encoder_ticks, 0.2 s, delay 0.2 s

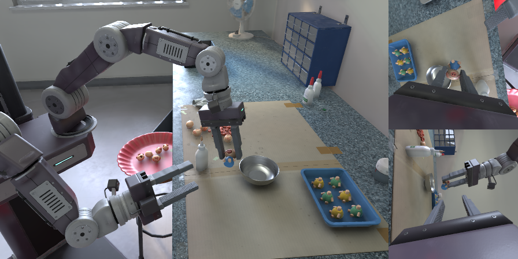R joints -25 65 84 134 75 -79, 544 236 903, 36 93 11, -21 -4 98, 52. L joints 25 42 62 7 61 81, 559 388 889, 27 1 -96, -91 -31 -26, 38. Torso joints 518. Camera 888 -127 1361, -56 63 -54, 75 66 -2
1765,2790,3008,3575,2899,1146,52,2329,2530,2757,2126,2737,2968,38,518

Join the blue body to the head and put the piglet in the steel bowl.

1776,2784,3021,3563,2910,1144,52,2355,2651,2623,2041,2662,2947,29,518
